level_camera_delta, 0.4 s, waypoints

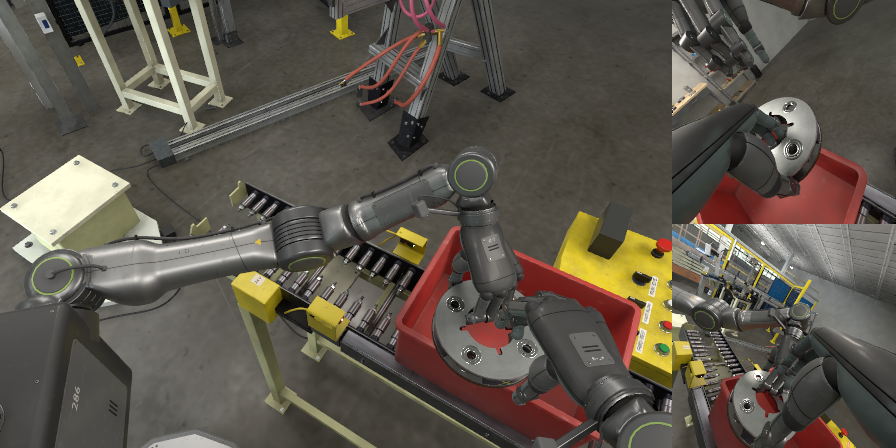R 232 583 271, -14 90 41, -8 -43 90, 73, tips 19 -22 143, 25 77 149, 5 60 145, -15 77 144, -23 40 74. L 217 710 394, -9 100 -4, -39 0 92, 35, tips 13 -15 150, 29 -75 145, 8 -62 139, -15 -72 140, -22 -40 74. Camera 971, -1 77 64, 100 2 0

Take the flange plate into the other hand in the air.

R504572504505495499501t500501500i500500501m500500500r500500500l500500500 L503479477496511496485t498473497i498510497m498509493r500509496l500500501
